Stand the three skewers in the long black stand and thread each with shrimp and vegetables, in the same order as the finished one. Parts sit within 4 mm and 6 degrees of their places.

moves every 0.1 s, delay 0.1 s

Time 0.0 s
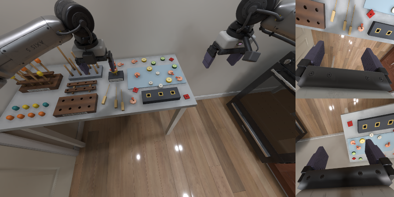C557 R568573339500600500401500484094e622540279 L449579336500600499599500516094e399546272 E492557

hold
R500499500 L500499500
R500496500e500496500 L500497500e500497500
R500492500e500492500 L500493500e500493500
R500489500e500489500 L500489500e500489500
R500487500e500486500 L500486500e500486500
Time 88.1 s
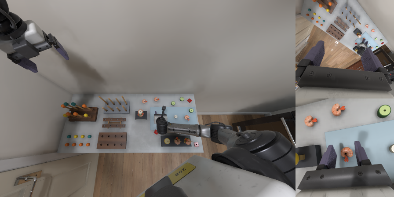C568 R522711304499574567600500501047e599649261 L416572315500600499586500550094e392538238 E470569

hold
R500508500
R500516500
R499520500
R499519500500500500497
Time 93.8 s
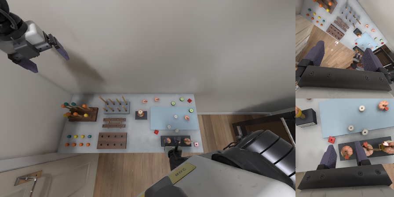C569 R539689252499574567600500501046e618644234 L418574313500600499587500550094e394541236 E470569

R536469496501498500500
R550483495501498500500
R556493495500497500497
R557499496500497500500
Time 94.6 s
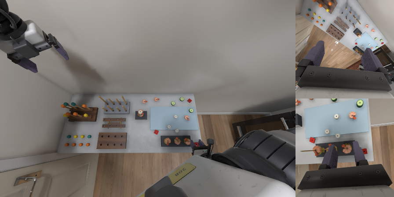C568 R574678250495574567600500507040e645612250 L416572315500600499586500550094e392538238 E470569

R537540497500497500500
R531546497500497500500
R522550498500498500500
R516550498
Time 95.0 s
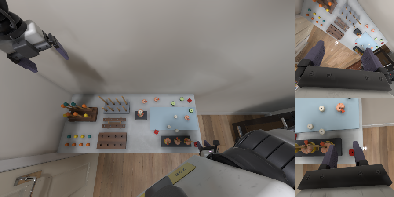C568 R592697249491574567599500512040e647608253 L416572315500600499586500550094e392538238 E470569

R508541499500499499500
R504530499
R501516500
R500505500499500500500
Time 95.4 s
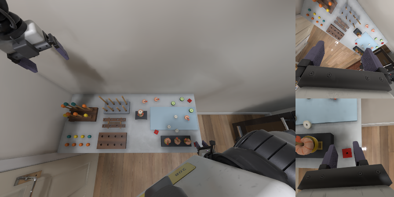C568 R595713249491574567599500514040e642616249 L416572315500600499586500550094e392538238 E470569

hold
hold
R499507500
R500515500
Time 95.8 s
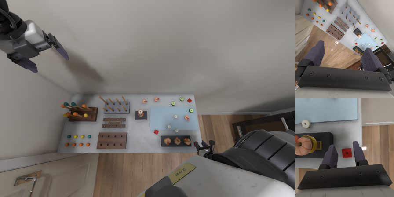C568 R595714249491574566599500514040e642617249 L416572315500600499586500550094e392538238 E470569

R499520500
R500519500500501500497
R500517500
R500514500
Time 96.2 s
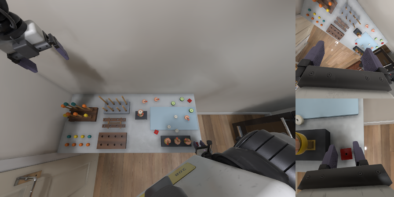C568 R595721249491574567599500513040e639621246 L416572315500600499586500550094e392538238 E470569

R500508500
hold
R500500499500500500497
R500500500
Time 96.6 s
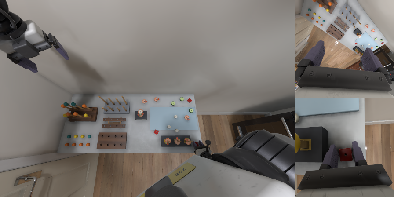C568 R595724249492574567599500513034e637623245 L416572315500600499586500550094e392538238 E470569

R500500500500500500497
hold
R500500500500500500497
hold
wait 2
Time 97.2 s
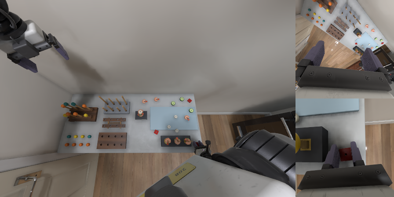C568 R595725249491574567599500513030e637623245 L416572315500600499586500550094e392538238 E470569

hold
R500490500
R500479500
R501466500e514481513
R499458501
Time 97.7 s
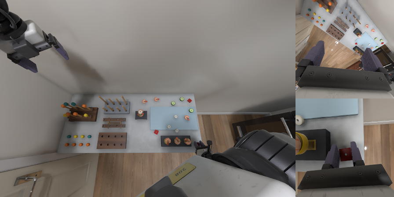C568 R595719249492574567599500513030e639621246 L416572315500600499586500550094e392538238 E470569

R495453502
R491452503
R486452504
R483453505
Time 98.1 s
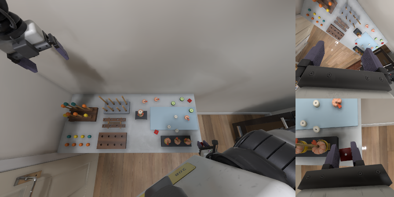C568 R592699249492574566599500513030e646611252 L416572315500600499586500550094e392538238 E470569

R480455506
R477457507500499500500
R469468509
R464482511
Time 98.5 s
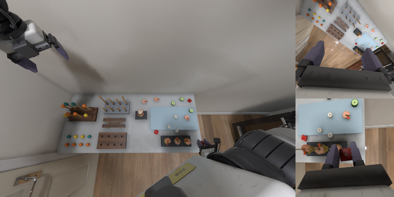C568 R583680252491575566599500513030e648604256 L416572315500600499586500550094e392538238 E470569

R470498509
R482508506
R493508502
hold
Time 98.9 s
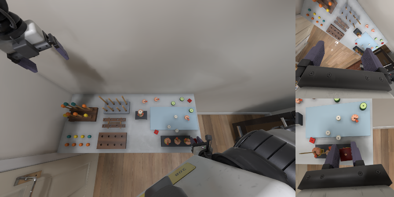C568 R573680255491574566599500513030e645611254 L416572315500600499586500550094e392538238 E470569

hold
R500500500
hold
R500504500
R500510499
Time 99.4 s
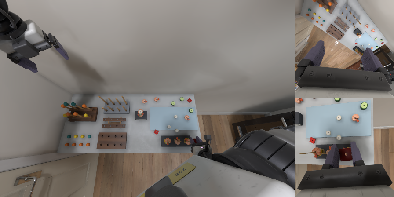C568 R573680255491574566599500513030e645611254 L416572315500600499586500550094e392538238 E470569

R500516499
R500519500
R500525500
R500533500e490514497
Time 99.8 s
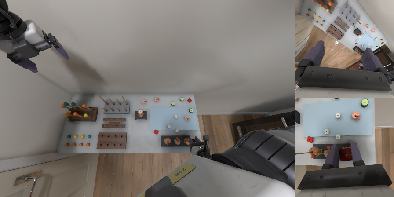C568 R573685255491574566599500513030e644614252 L416572315500600499586500550094e392538238 E470569

R500534499
R500528500
R500519499500500500509
hold
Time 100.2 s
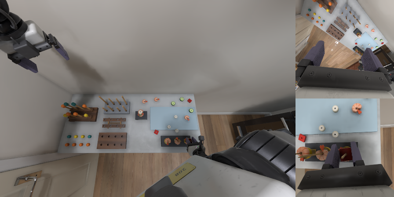C569 R574702252491574566599500513030e641622248 L418574313500600499587500550094e394541236 E470569

R500502500
hold
hold
hold
